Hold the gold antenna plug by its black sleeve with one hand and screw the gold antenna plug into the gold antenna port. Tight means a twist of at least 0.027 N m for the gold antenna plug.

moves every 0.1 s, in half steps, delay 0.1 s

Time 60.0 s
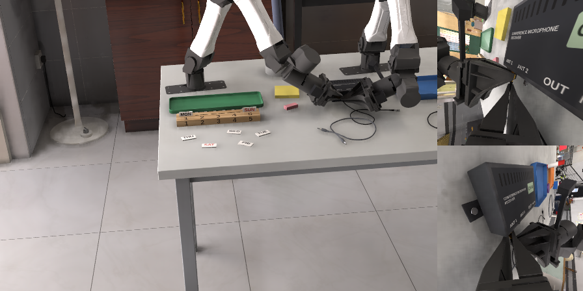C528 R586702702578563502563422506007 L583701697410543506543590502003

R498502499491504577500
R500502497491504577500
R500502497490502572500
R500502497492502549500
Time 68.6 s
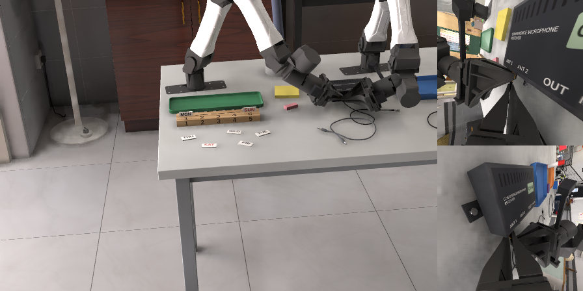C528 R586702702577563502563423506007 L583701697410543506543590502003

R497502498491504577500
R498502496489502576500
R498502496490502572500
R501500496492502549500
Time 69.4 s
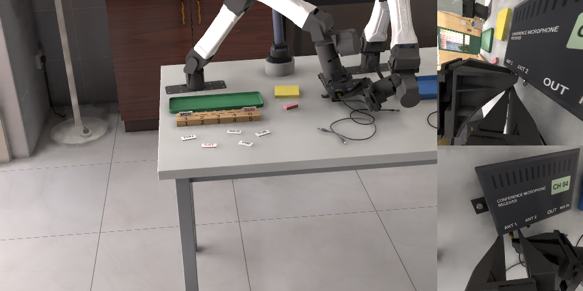C528 R584702702531595497595470508028 L583701697410543506543590502003

R510500497498500493500
R510502497502500467500
R513502499504500434500
R510502500507500409500
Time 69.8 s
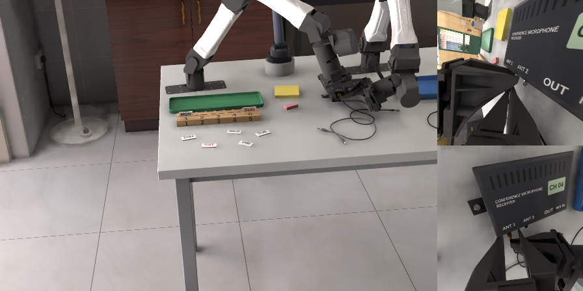C528 R586702702546589498589454508028 L583701697410543506543590502003

R503496500507500399496
R497492500507498399500
R490490503507498409500
R489488505504498436500
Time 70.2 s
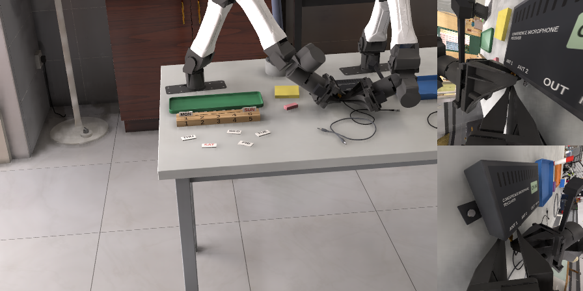C528 R587702702588548501548412504024 L583701697410543506543590502003

R492490507502498467483
R495496504501498488500
hold
hold
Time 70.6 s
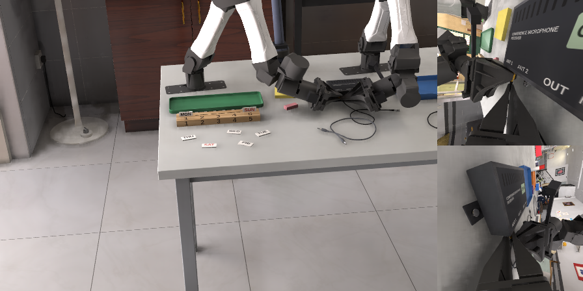C528 R586701702593536501536407504007 L583701697410543506543590502003

R499500504502498501497
R500500503499498522500
R500502500499500546500
R498504499496500566500
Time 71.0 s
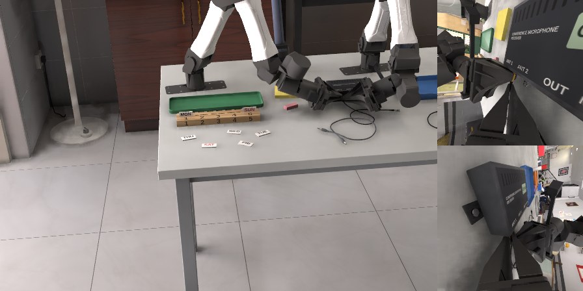C528 R586701702587550502550413505007 L583701697410543506543590502003

R498504499493502574500
R498504499492502576500
R498504499491504577500
R500504497489502576500
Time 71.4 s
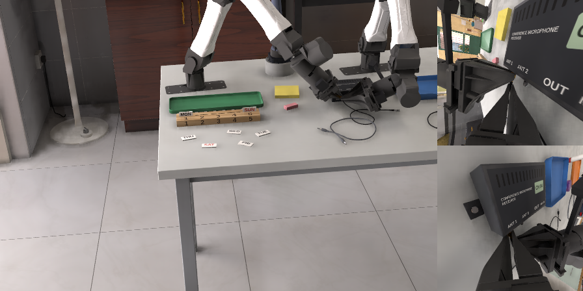C528 R585702702561579501579439507007 L583701697410543506543590502003

R500504497490502572500
R501504496491502550500
R502504497494502525500
hold
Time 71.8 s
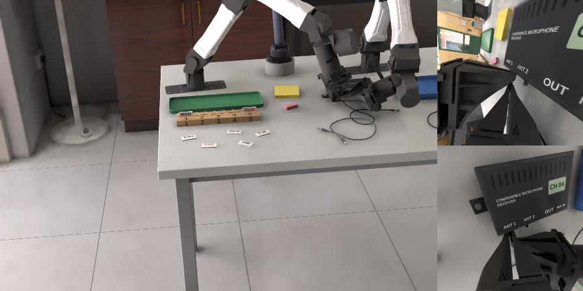C528 R585702702532595497595468508007 L583701697410543506543590502003

hold
hold
R505504496499502502521
hold
hold
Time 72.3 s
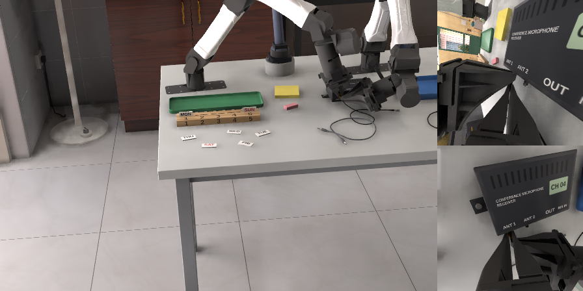C528 R585702702531595498595469508028 L583701697410543506543590502003

R504504498497500500500
R507504498499500482500
R508504496502500450500
R509504501505500419500
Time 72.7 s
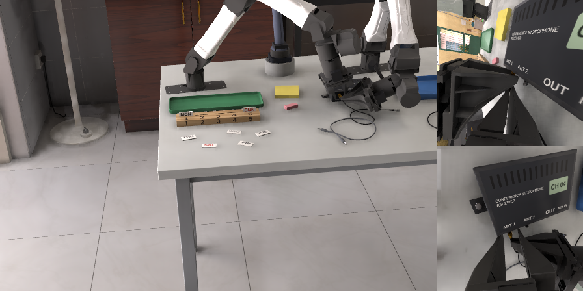C528 R585702702536593497593464508028 L583701697410543506543590502003

R504502501508500404500
R500496500507500401496
R499490502507498401500
R490488503505498422500
